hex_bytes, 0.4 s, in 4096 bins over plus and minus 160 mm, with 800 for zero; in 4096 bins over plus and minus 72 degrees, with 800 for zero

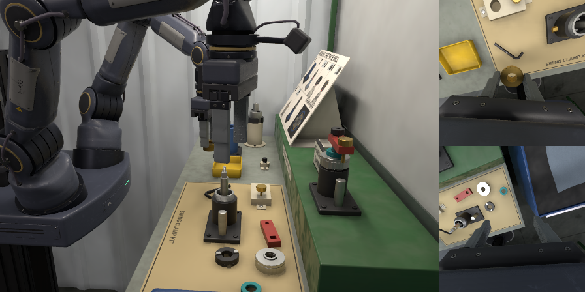R 18 158 493, 0 100 0, -31 0 -95, 82. L -27 286 921, 0 100 1, -40 1 -91, 43. Base. Camera 442, 0 31 95, 100 0 0

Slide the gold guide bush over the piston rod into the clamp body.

801804802800800800412AA2B7C6A47FC7F6830B30800800800
